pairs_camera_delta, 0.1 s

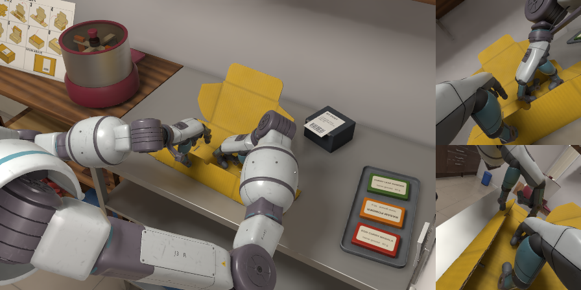R 53 84 1537, 0 73 68, -81 -40 43, 29, tips 24 24 133, 24 92 135, 9 54 93. L -62 20 1516, 19 55 81, -55 74 -37, 48, tips 18 -13 153, 22 -109 155, 8 -54 93. Base. Camera 1085, -2 -75 -66

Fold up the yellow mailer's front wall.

R: position x=+0 y=+18 z=+14 rotation rx=-0.3 ry=-0.4 rz=+0.1 grip=+9 thumb thumb_x=+0 thumb_y=-6 thumb_z=+4 index index_x=-1 index_y=+6 index_z=+4 middle middle_x=+0 middle_y=+0 middle_z=+0 | L: position x=-8 y=+5 z=-16 rotation rx=+3.5 ry=+2.0 rz=-1.6 grip=+18 thumb thumb_x=+4 thumb_y=+15 thumb_z=+0 index index_x=+0 index_y=-14 index_z=+0 middle middle_x=+0 middle_y=+0 middle_z=-1 | base forward=+0 left=+0 turn_left=+0.0
